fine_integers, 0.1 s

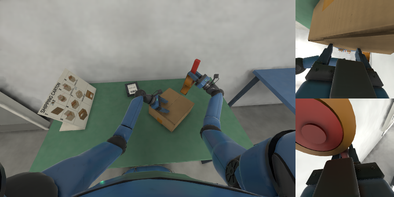R 699 -361 312, 72 64 26, -66 75 -4, 26. L 532 -174 147, -7 -81 -58, 100 -8 0, 74. Base. Camera 103 -5 819, 61 -5 -79, -7 -100 0
69928,-36103,31216,-4935,12336,5858,2630,53206,-17369,14739,17232,15884,-8912,7374,0,0,0

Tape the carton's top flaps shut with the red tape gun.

70026,-36207,28387,-4513,12592,6210,3,52821,-17259,13225,17272,16063,-8744,7375,-3,-2,-1
